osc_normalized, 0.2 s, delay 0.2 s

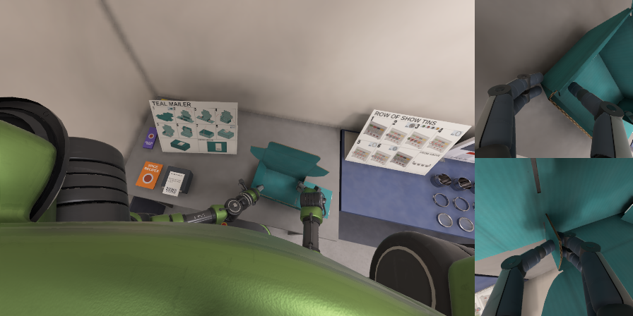R 400 -243 52, 55 24 -80, 5 95 32, 0, tips 0 -5 141, 12 6 148, -12 8 146. L 324 -4 49, 47 -5 -88, 54 -77 33, 39, tips 0 31 145, 12 -24 146, -12 -26 146. Base. Camera 85 15 1002, 37 9 -92, 24 -97 0

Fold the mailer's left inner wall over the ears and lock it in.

[0.000, 0.000, 0.000, 0.000, 0.000, 0.000, 1.00, 0.000, 0.000, 0.000, 0.000, 0.000, 0.000, 0.000, 0.000, 0.000, 0.000, 0.000, 0.000, 0.000, 0.000, 0.000, 0.67, 0.000, 0.000, 0.000, 0.000, 0.000, 0.000, 0.000, 0.008, 0.000, 0.000, 0.000, 0.000]
